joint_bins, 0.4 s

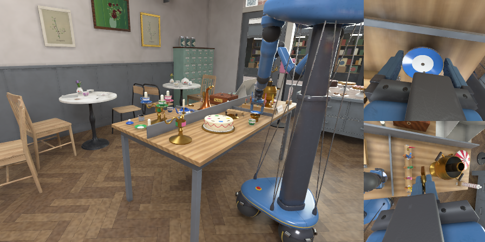R joints -10 35 105 0 -108 -46, 661 -113 442, 52 9 -85, 72 -58 38, 11. L joints -24 28 45 0 -73 -28, 537 12 37, 0 0 -100, -79 -61 0, 92. Torso joints 785. Base. Camera -1256 945 555, 94 -11 -31, -12 -99 1

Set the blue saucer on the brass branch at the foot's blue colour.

128 128 128 128 128 128 0 135 113 183 127 87 126 238 128 128 128 128
